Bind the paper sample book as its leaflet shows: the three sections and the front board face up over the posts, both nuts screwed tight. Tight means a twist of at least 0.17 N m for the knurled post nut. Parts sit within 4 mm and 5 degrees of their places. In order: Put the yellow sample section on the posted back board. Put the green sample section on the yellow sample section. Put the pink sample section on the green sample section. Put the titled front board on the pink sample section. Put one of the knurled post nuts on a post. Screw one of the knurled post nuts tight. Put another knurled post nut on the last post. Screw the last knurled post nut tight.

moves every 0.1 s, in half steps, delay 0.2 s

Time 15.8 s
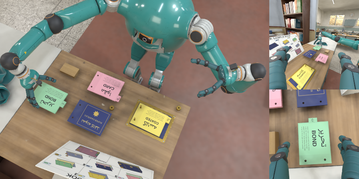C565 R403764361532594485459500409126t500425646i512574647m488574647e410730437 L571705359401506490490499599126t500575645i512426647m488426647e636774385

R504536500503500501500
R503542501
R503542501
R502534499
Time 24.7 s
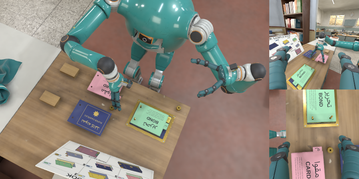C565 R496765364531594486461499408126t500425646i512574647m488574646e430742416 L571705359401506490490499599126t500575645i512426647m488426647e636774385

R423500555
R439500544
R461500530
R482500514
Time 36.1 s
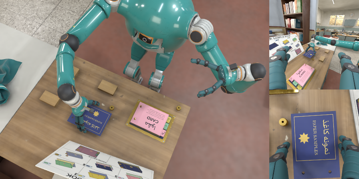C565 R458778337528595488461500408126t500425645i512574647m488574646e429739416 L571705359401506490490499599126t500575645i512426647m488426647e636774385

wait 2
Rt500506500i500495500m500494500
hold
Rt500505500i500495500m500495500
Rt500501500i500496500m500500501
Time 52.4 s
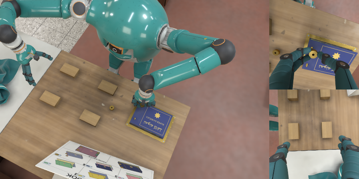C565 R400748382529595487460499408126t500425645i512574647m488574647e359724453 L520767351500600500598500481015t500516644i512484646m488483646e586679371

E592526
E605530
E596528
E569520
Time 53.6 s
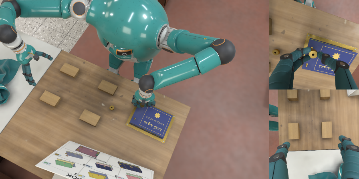C565 R400748382529595487460499408126t500425645i512574647m488574647e359724453 L520767351500600500598500482015t500516644i512483646m488483646e586679371

L495510506
L495512508
L495510506
L498506502
hold
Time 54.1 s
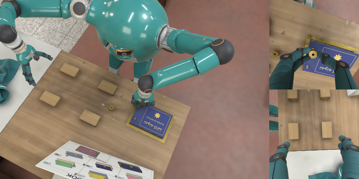C565 R400748382529595487460499408126t500425645i512574647m488574647e359724453 L519768352500600500598500481015t500516644i512483646m488483646e584678371

L500500500
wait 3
L500502500
L500504500
L500506500
L500508500
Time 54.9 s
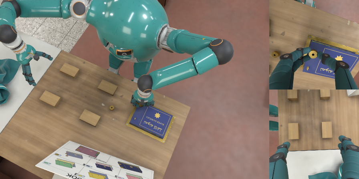C565 R400748382529595487460499408126t500425645i512574647m488574647e359724453 L519769352500600500598500482015t500516644i512483646m488483646e584678370

L500510500
L500510500
L500508500
hold
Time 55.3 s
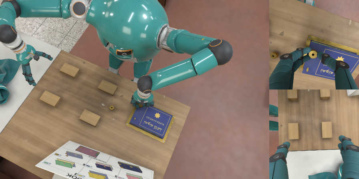C565 R400748382529595487460499408126t500425645i512574647m488574647e359724453 L519771352500600500598500481015t500516644i512483646m488483646e583678370

hold
L498502500500546500500
L498502500500592500500e518530482
L500500500502606500500e524540478
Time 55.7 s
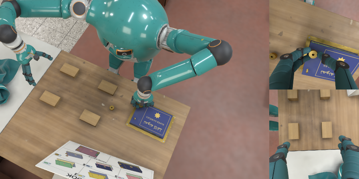C565 R400748382529595487460499408126t500425645i512574647m488574647e359724453 L519772352500600500598500482015t500516644i512484646m488483646e583678370

L500500500502606500500
L498502500500606502500
L498502500500608502500
L500500500500608500500e507516491
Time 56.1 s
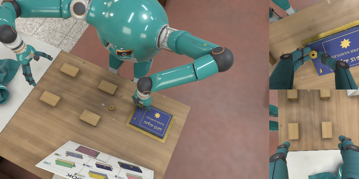C565 R400748382529595487460499408126t500425645i512574647m488574647e359724453 L519772352500600500560500420015t500516645i512484646m488484646e586684366

L500500502500606500500
L498502502500606500500
L500502502500608500500
L500500502502608500500
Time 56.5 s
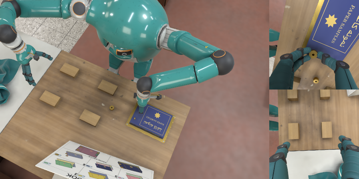C565 R400748382529595487460499408126t500425645i512574647m488574647e359724453 L518772352500600500483500402015t500516645i512484646m488484646e587687365

L500500502502606502500e507518493
L500502502502606502500
L502502502500608500500i500508497m500507498
L502500502500608500500
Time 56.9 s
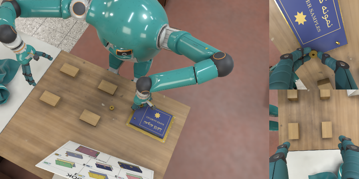C565 R400748382529595487460499408126t500425645i512574647m488574647e359724453 L518772352500600500416500445015t500516645i512484646m488484646e588689363

L502500502500602500500
L502502500500576502500
L502502500500550500500
L504500500500538500500e504508498
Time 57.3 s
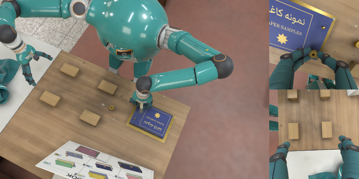C565 R400748382529595487460499408126t500425645i512574647m488574647e359724453 L518772352500600500402500522015t500517645i512484646m488484646e588691363

L504500500500536500500
L500500500500498500500
hold
hold
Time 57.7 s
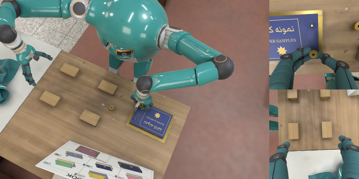C565 R400748382529595487460499408126t500425645i512574647m488574647e359724453 L518772353500600500415500553015t500517645i512484646m488484646e589692362

hold
hold
L502500500500544500500
L502500500500588500500
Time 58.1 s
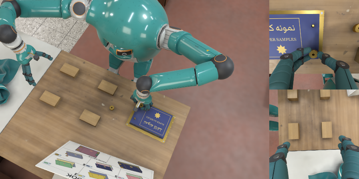C565 R400748382529595487460499408126t500425645i512574647m488574647e359724453 L518772353500600500412500547015t500517645i512484646m488484646e589692362

L502500500500604500500
L502500500500606500500
L502500500502606500500e506510497
L502500500502604500500
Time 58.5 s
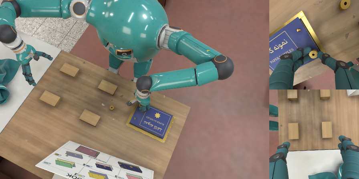C565 R400748382529595487460499408126t500425645i512574647m488574647e359724453 L518772353500600500456500590015t500517645i512484646m488484646e589692362

L502500498500604502500
L500500498500606502500
L500500498500606500500e502510496
L500500498500606500500t500491496i500505498m500505498
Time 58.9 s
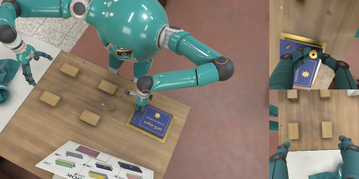C565 R400748382529595487460499408126t500425645i512574647m488574647e359724453 L518772353500600500534500594015t500517645i512484646m488484646e590694362

L500500498502604500500t500497499i500502500m500502500
L500500498502598500500t500501500i500499500m500499500
L500500500500560500500t500502500i500498500m500498500
L500502500500520500500t500503500i500497500m500496500
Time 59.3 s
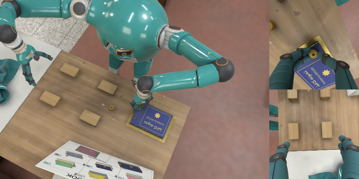C565 R400748382529595487460499408126t500425645i512574647m488574647e359724453 L518772353500600500591500542016t500517645i512484646m488483646e591695361

L500500500500504500500t500504500i500496500m500495500
L500500500t500505500i500496500m500495500
Li500496500
L500500500500492500500
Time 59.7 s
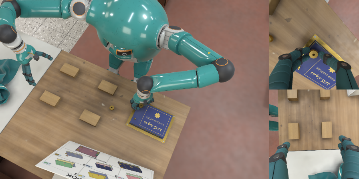C565 R400748382529595487460499408126t500425645i512574647m488574647e359724453 L518772352500600500597500525024t500521645i512480646m488479646e591695361

L500500500500454500500
L500500502500412500500e500500500
L500500502500394500500
L500500500500390500500
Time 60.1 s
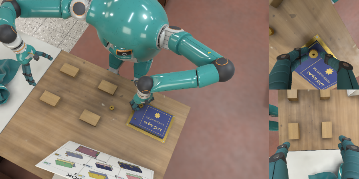C565 R400748382529595487460499408126t500425645i512574647m488574647e359724453 L518772352500600500588500547030t500524645i512477646m488477646e591695362

L498498500500390498500
L498498502500390498500e496496500
L498498502498390500500
L500500500498390500500
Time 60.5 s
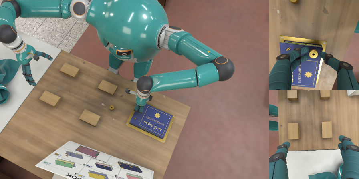C565 R400748382529595487460499408126t500425645i512574647m488574647e359724453 L518772353500600500524500597030t500524645i512477646m488477646e590694362

L498500500500392500500
L498500500500392500500
L498500498500390500500e498496502
L500500498500390500500
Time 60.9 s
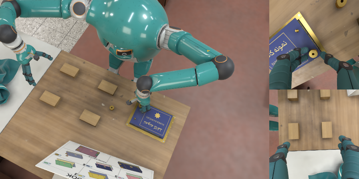C565 R400748382529595487460499408126t500425645i512574647m488574647e359724453 L518772353500600500444500583030t500524645i512477646m488477646e589692362

L500500498500390498500
L500500500498390498500e496492502
L500500500498392500500
L500500500500392500500
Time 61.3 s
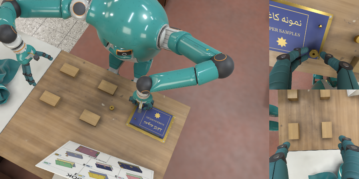C565 R400748382529595487460499408126t500425645i512574647m488574647e359724453 L518772352500600500401500514030t500524645i512477646m488477646e588690363

L500500498500390500500
L500500498500390500500e498492504
L500500500500390500500
L502500500500390498500
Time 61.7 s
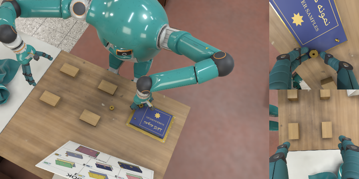C565 R400748382529595487460499408126t500425645i512574647m488574647e359724453 L518772352500600500423500436030t500524645i512477646m488477646e588689364

L502500500500392498500e496490504
L500500500500390500500
L502502500500390500500
L502500500500390498500
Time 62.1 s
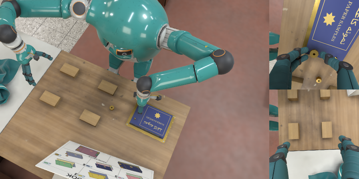C565 R400748382529595487460499408126t500425645i512574647m488574647e359724453 L518772352500600500495500400030t500524645i512477646m488477646e587686365

L500500500500390498500e493488507
L500500500498392500500t500497500i500503500m500503500
L502500502498392500500t500496500i500504500m500504500
L502500502500398500500
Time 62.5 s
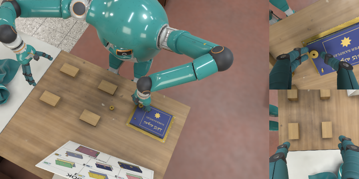C565 R400748382529595487461499408126t500425645i512574647m488574647e359724453 L518772352500600500571500430030t500524645i512477646m488477646e585683367

L500502500500436500500t500496500i500504500m500504500
L500500500500478500500t500496500i500504500m500504500
L500500500t500496500i500504500m500504500
Lt500499500i500499500m500499500
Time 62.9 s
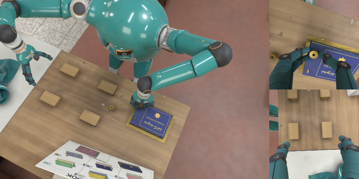C565 R400748382529595487460499408126t500425645i512574647m488574647e359724453 L519772352500600499598500482021t500520645i512481646m488481646e583680369

L500500500500508500500t500496498i500502499m500503499
L500500500500546500500t500491496i500506497m500507497e507512491
L498500500500586500500t500488495i500508497m500509497
L498500498500604500500
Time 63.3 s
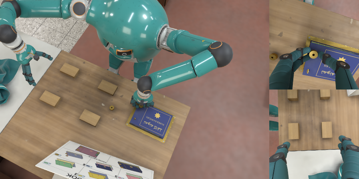C565 R400748382529595487460499408126t500425645i512574647m488574647e359724453 L519772352500600500597500475018t500518645i512483646m488483646e584680369

L498500498500608500500m500508497e511520489
L498500500500608500500
L498500500502606500500
L498500500502606500500
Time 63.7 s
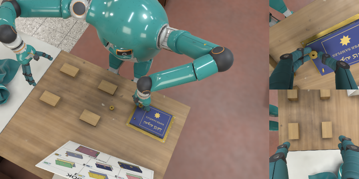C565 R400748382529595487461499408126t500425645i512574647m488574647e359724454 L518772352500600500551500414015t500517644i512485645m488484646e586684366

L498500502500608500500
L498500502500608502500e509516493
L500500502500608502500
L500500504500608500500
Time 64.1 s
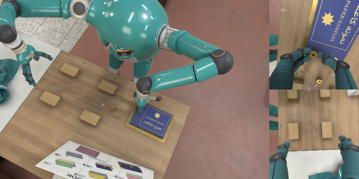C565 R400748382529595487460499408126t500425645i512574647m488574647e359724453 L518772352500600500472500404015t500517644i512485645m488484646e586686365

L500500504500608500500
L500500502502608500500e505514494
L500500502500608500500
L500500502500606500500
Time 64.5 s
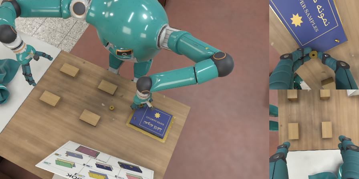C565 R400748382529595487460499408126t500425645i512574647m488574647e359724454 L518773352500600500411500455015t500517644i512485645m488484646e588689364

L502498504500606500500
L502500502502608500500
L502500502502608500500e507514495
L504500502500608500500
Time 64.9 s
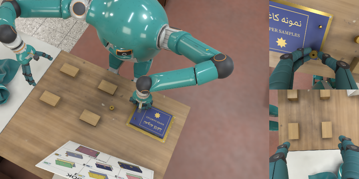C565 R400748382529595487460499408126t500425645i512574647m488574647e359724453 L518772352500600499406500534015t500517644i512485645m488484646e588690363

L504500500500608500500
L504500500500608500500
L502500500502602500500
L502500500502576500500
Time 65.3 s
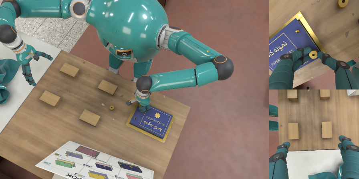C565 R400748382529595487460499408126t500425645i512574647m488574647e359724453 L518773353500600500461500592015t500517644i512485645m488484646e589693362

L502500500500550500500e506510497
L502498500500538500500
L502500498500534500500
L502500498500534500500
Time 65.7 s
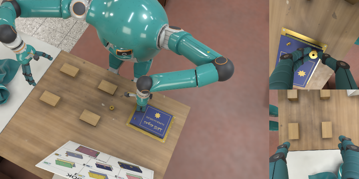C565 R400748382529595487460499408126t500425645i512574647m488574647e359724453 L518773353500600500513500599015t500517644i512485645m488484646e590694362

L502498498500540500500
L502500498500566500500
L502500498500594500500t500492497i500505499m500506498
L502498498500604500500t500497499i500502499m500502499
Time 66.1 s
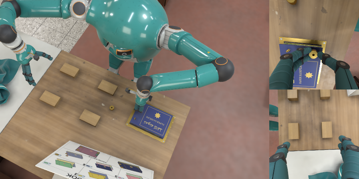C565 R400748382529595487460499408126t500425645i512574647m488574647e359724453 L518773353500600500543500590015t500517644i512485645m488484646e590694361

L500500498502600500500t500501500i500499500m500499500e504510496
L500500498502562500500t500502500i500498500m500498500
L500500498500522500500t500503500i500497500m500497500
Lt500503500i500496500m500496500
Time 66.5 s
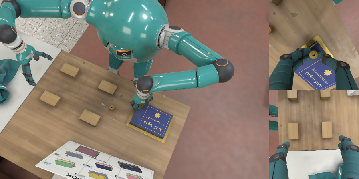C565 R400748382529595487461499408126t500425645i512574647m488574647e359724453 L519773353500600500592500539017t500518645i512484645m488483646e591696361

L500500500t500503500m500497500
L500500500500492500500
L500500500500454500500t500502500i500497500m500498500
L500500502500414500500i500497501m500498501
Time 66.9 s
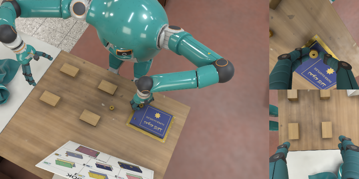C565 R400748382529595487460499408126t500425645i512574647m488574647e359724453 L519773352500600500593500536025t500522645i512480645m488479646e591696361

L498498502500396500500t500502501
L498498502500392500500
L498498500498392500500e500498500
L500500500498394500500
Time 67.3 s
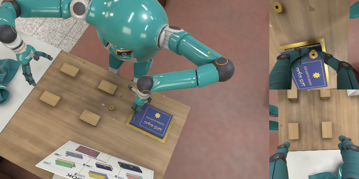C565 R400748382529595487460499408126t500425645i512574647m488574647e359724453 L518772353500600500553500585029t500524645i512477646m488477647e590695362

L500500500500392500500i500499500
L498498500500392500500
L498498500500392500500
L500500500500392500500e498496502
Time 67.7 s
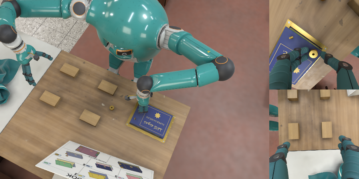C565 R400748382529595487460499408126t500425645i512574647m488574647e359724453 L518772353500600500475500597030t500524646i512477646m488477647e590693362

L500500500500394500500
L500500498500394498500
L498500498500392498500
L498500500498392500500e498496502
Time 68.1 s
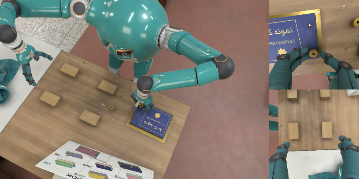C565 R400748382529595487461499408126t500425645i512574647m488574647e359724453 L518772353500600500412500548031t500524646i512476646m488477647e589692363

L500500500498392500500
L502500498500392500500
L500500498500394500500
L500500500500394498500
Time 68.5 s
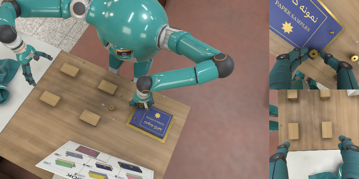C565 R400748382529595487461499408126t500425645i512574647m488574647e359724453 L518772352500600500405500468031t500524646i512476646m488477647e588690363

L500500500500394498500e496490504
L500500500500392500500
L502500500500392500500
L502500500498394500500e498494504
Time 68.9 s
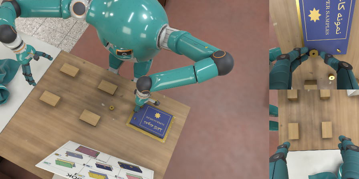C565 R400748382529595487460499408126t500425645i512574647m488574647e359724453 L518772352500600500458500409031t500524646i512476646m488477647e587688364

L502502500498392500500
L502502500500392500500
L500500500500394498500
L500500500500394498500t500495500i500504500m500504500
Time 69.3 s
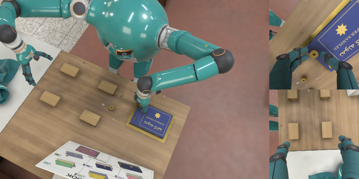C565 R400748382529595487460499408126t500425645i512574647m488574647e359724453 L518772352500600499538500408031t500524646i512476646m488477647e587686366

L500500500500392500500t500494500m500505500e493488507
L502500502500400500500t500494500i500504500m500505500
L502500502500438500500t500495500i500504500m500505500
L500500500500478500500t500499500i500504501m500505500
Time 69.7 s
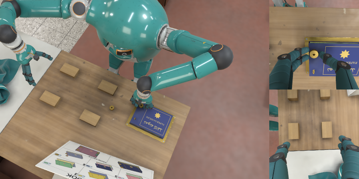C565 R400748382529595487461499408126t500425645i512574647m488574647e359724453 L519772352500600500593500464023t500520646i512479646m488480647e585682367

Li500504501
Lt500496498i500501499m500502499
L500500500500508500500t500490497i500503498m500505498
L500500500500546500500t500489496i500504497m500506497
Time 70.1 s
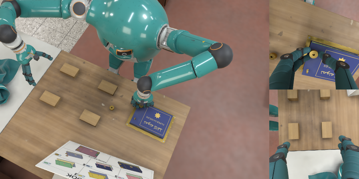C565 R400748382529595487460499408126t500425645i512574647m488574647e359724453 L519772352500600500598500482019t500519646i512483647m488483647e584681368

L498500500500586500500t500489496
L498500500500604500500i500505498m500508497
L498500500500608502500t500489496e513522489
L498500500502608502500t500488495i500506498m500509497
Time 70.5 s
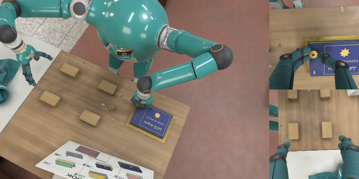C565 R400748382529595487460499408126t500425645i512574647m488574647e359724453 L519773352500600500581499442016t500517645i512484645m488483646e584682367

L500500500502608500500t500487495i500507498m500510497
L500500502500608500500
L500500502500608500500
L500500502500608500500i500506498e507514493
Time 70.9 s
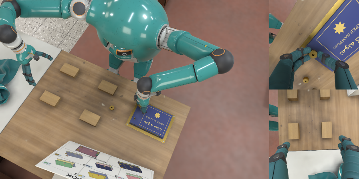C565 R400748382529595487460499408126t500425645i512574647m488574647e359724453 L518773352500600500512500401015t500517645i512484645m488483646e586686365

L500500502500608500500
L500500502500608500500
L500500502500608500500
L502500502502608500500e509514495
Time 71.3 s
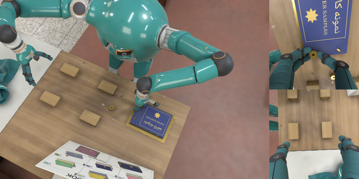C565 R400748382529595487460499408126t500425645i512574647m488574647e359724453 L518773352500600500436500423015t500517645i512485645m488484646e587688364

L502500502502608500500
L504500502500608500500
L504500502500608500500
L502500502500608500500
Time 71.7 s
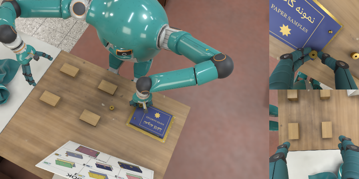C565 R400748382529595487460499408126t500425645i512574647m488574647e359724453 L518773352500600500400500495015t500517645i512485645m488484646e588690363

L502500502500608500500e509514495
L504500502500608500500
L504500500502606500500
L502500500502606500500
